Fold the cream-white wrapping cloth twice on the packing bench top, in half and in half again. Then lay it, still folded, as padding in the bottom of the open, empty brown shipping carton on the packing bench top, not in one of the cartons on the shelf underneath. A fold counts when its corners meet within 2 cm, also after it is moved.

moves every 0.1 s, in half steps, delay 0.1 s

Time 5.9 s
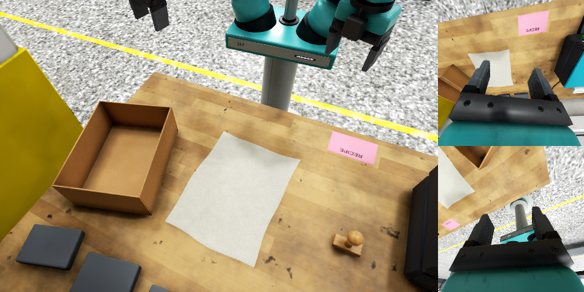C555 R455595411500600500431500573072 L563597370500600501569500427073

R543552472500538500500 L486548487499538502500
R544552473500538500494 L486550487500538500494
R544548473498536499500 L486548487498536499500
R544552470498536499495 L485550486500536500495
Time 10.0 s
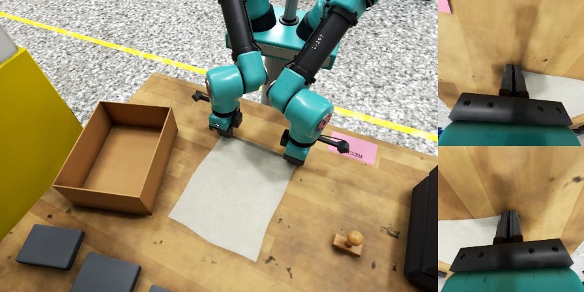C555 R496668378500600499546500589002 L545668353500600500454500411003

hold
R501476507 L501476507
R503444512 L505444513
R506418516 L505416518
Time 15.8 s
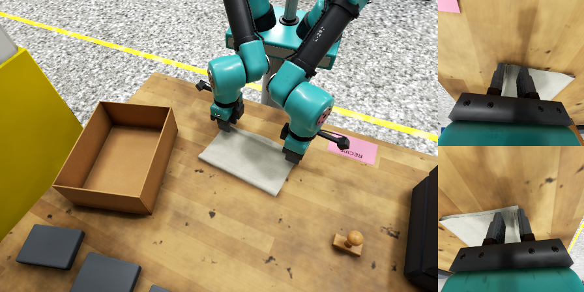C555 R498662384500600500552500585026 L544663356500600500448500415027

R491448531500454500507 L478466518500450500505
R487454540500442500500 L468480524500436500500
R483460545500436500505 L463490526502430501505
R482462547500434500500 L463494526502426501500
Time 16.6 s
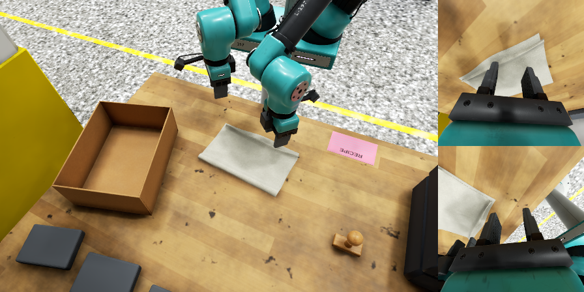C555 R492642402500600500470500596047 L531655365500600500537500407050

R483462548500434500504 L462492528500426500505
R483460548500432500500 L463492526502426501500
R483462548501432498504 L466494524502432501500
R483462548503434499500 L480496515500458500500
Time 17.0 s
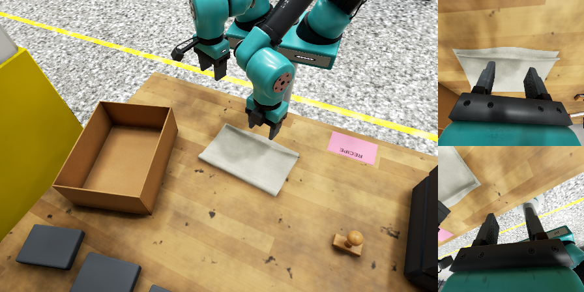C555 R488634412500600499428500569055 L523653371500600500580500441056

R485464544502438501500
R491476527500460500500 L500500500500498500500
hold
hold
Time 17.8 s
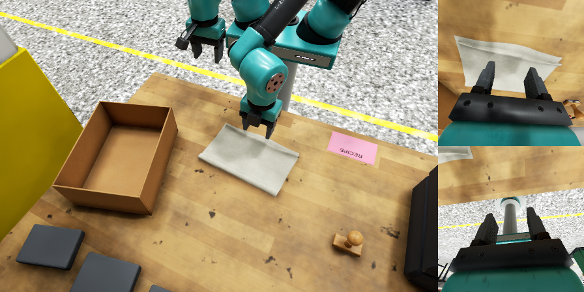C555 R486628419500600500408500539056 L519654369500600500587500451061

L468538447499504502500
L475544459
L485546472
L493540488
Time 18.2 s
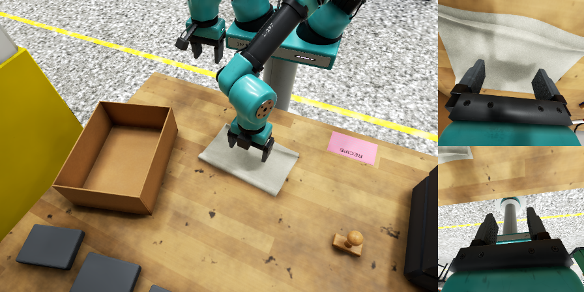C555 R486628419500600500408500539056 L513663359500600500586500449090

L497530496
L500516500
R500500500500496500497 L500506500500504500500
R501504494496478498500 L496504500500524500500
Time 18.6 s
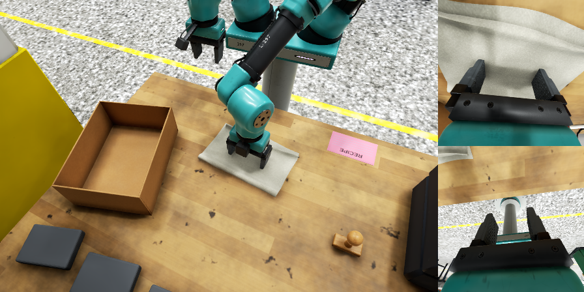C555 R486628419500600500408500539056 L512668358500600500586500449090

R499508488492460498497 L493504501500544500500
R500510487490452497500 L493504501500556500500
R500508487491450496500 L493504501500558500500
R500508487491450496500 L491504500500558500500
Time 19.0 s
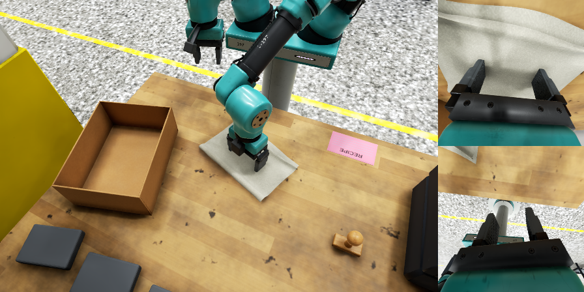C555 R486629417503600495401503510051 L511668358500600500565500424090

R500508487491452496495 L491504500500558500500
R502510487491452496500 L493504501500558500500
R502510487488450497500 L493504501500558500500
R502508487488450497500 L493504501500558500500
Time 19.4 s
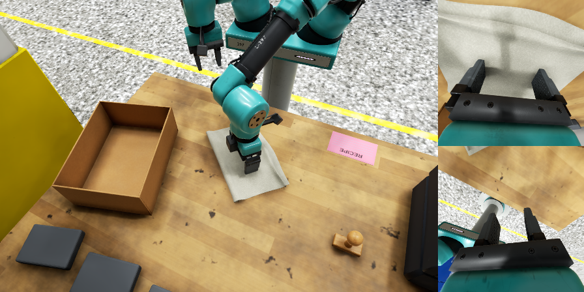C555 R486631414509599490404506473046 L509668358500600500528500404090

R502508487491450496496 L493504501500556500500
R502508487491450496500 L493504501500558500500
R501508489490450497500 L493504501500558500500
R499508488490450497500 L493504501498558499500
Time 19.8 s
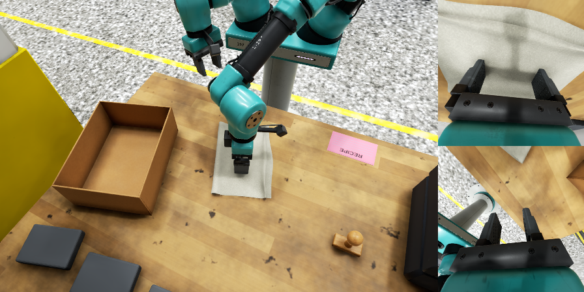C555 R486633412516598487421505439042 L508668358500600500486500401090

R499508488491450496495 L494504499498554499500
R501510489491450496500 L496504500500534500500
R504510487490454497500 L500500500500514500500
R514518480494470499500 L503478504
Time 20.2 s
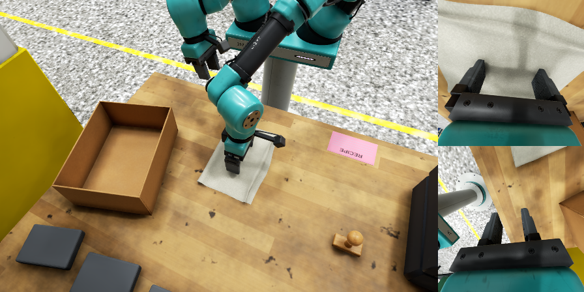C555 R486635409523596488449501414037 L507668358500600500457500410090

R524528474 L507452508500500500490
R530532470 L525444517502500505500
R530532470 L544454528505500512481
R531530468 L560468536508500515500
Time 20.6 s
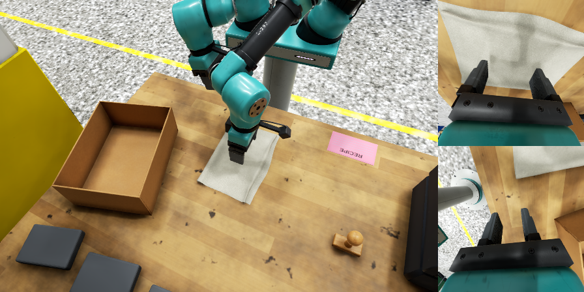C555 R492641403524596488456500410037 L510659361497600501456500410076

R529532468 L567480540509500518481
R530532470 L572488540509500518500
R530532470 L571488541509500518481
R530532470 L571488541510500516500
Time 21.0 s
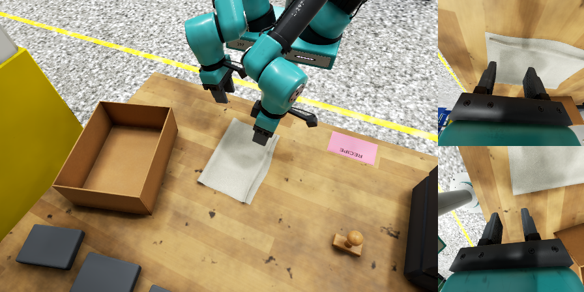C555 R498648397524596488456500410037 L525655369484598507456500410048

R527528471 L566488539508500515500
R516516481 L541492525506500510500
R504506495
hold
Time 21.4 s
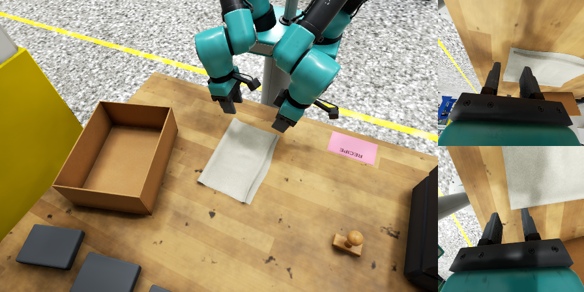C555 R503652392524596488456500410037 L536653376475596512457500410038

R500500500
R501504498 L498504499
R509518491 L488520501
R518534482500498500500 L479534501500498500500
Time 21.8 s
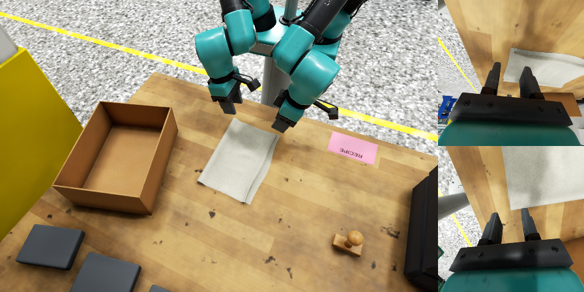C555 R503653392524596488456500410037 L536654376475596512457500410038

R521540479500496500500 L477540502
R518538482 L479536501
R513536486 L486534502500498500500
R509532491 L490532502
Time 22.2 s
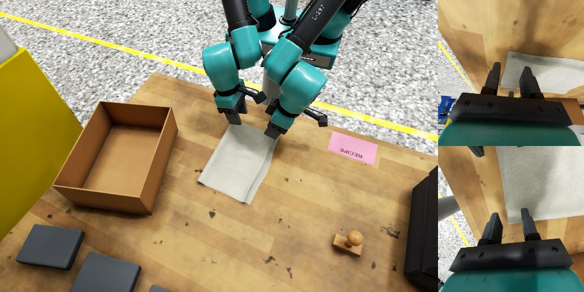C555 R507661388525596488458500409037 L531662376475596512457500410038

R504526495 L496528500
R500520500 L500522500
R499514502 L500512500
hold
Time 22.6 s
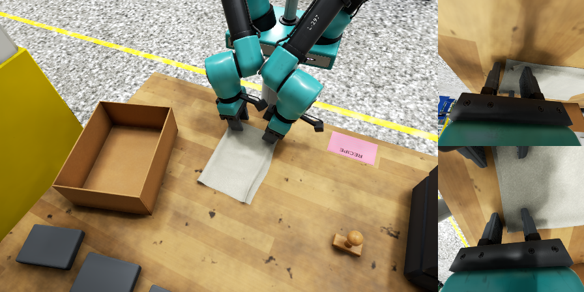C555 R508666387524596488458499409037 L530667377475596512458500409038

L500506500
R500504500501500498463 L502506501500500500462
hold
hold
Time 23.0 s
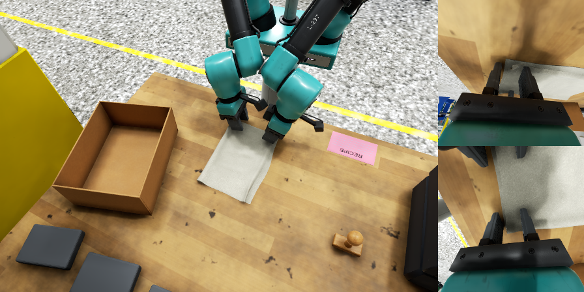C555 R508666387525596488458499409030 L530667376475596511458499409031

hold
hold
L499506502
hold
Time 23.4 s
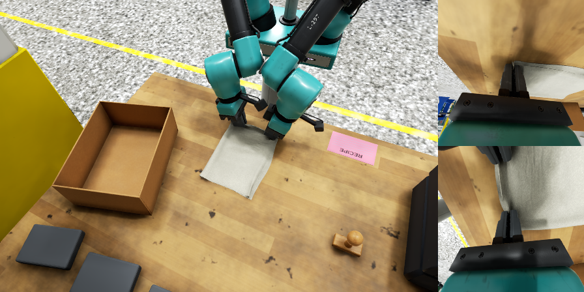C555 R508666387525596488458500409003 L530667377475596511458499409003

hold
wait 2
R499478502 L501478503
R501448503 L501450503
R503426504 L503428504
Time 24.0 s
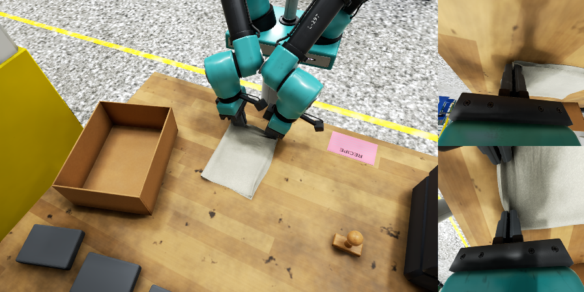C555 R508665387525596488458500409003 L530665377475596511458500409003

R501428503 L503428504
R501452503 L501450503
L499482502
L500498500
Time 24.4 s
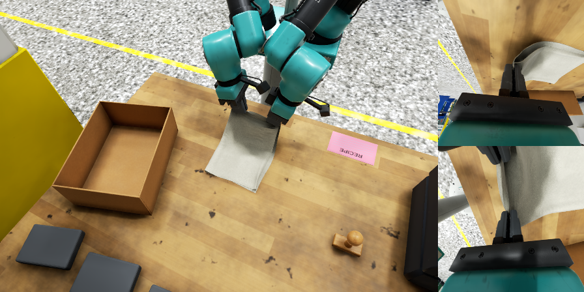C555 R508651387525596488458500409003 L530652377475596511458500409003

hold
hold
R500498500
hold
R500498500
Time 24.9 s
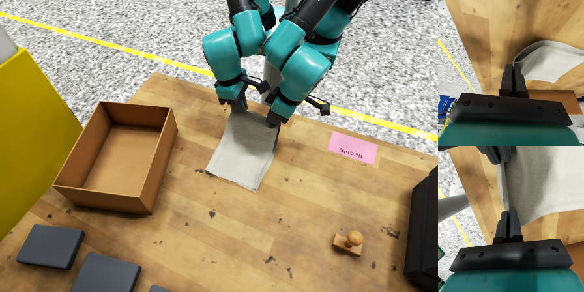C555 R508651387525596488458500409003 L530651377475596511458500409003

hold
hold
R501474503 L503474504
R503450508499500497500 L503448508499500497500
R505436512497500496500 L504432511498502495500
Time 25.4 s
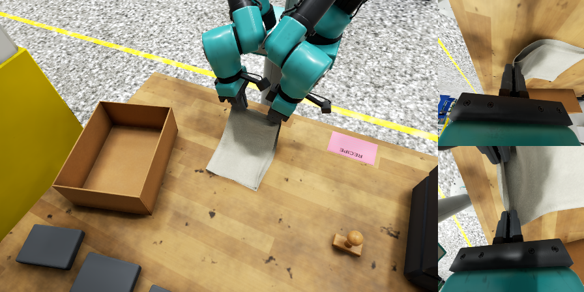C555 R508647388525596488458500409003 L531648378475596511458500409003

R505436512498500495500 L504432511498502495500
R507430512 L505426513497502496500
R505426513500502496500 L506422514498500495500
R506422514498502495500 L506416514498500495500
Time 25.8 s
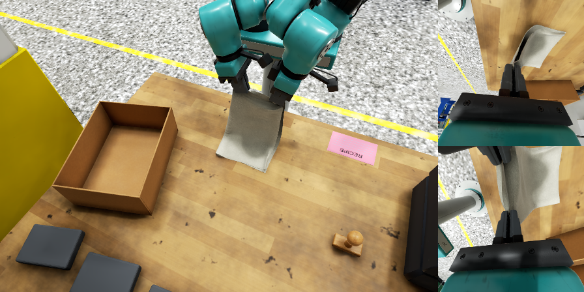C555 R510632391528595487458500409003 L532632381479597510457500410003

R506420516498500495500 L505414513498502495500
R507412517498500495500 L506406514498502495500
R504420511496502494500 L504412511498502495500
R494470486495502488500 L491460487496500489500
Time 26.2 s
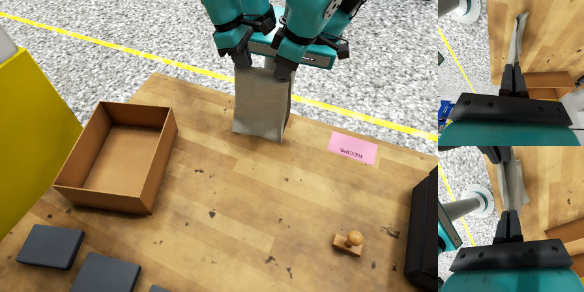C555 R511614394532593484457500410003 L533613384483598508457500410003

R477524455494500486500 L476514457494500486500
R464546427496500489500 L464538429495500488500
R459538415 L457536415
R455544409 L456544407
